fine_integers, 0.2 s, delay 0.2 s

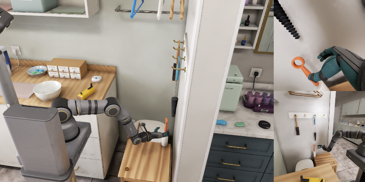R 373 -525 784, 92 -35 -19, -35 -94 0, 53, tips 13 7 105, 18 72 106, 3 72 105. Camera -797 -532 1812, 84 13 -53, 16 -99 0
37273,-52496,78404,22245,-4055,18351,5272,1267,655,10456,1776,7212,10551,349,7161,10539

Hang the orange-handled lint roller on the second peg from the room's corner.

40968,-53312,74792,22143,-4410,18229,3139,1272,1392,10456,1774,6314,10553,351,6340,10543
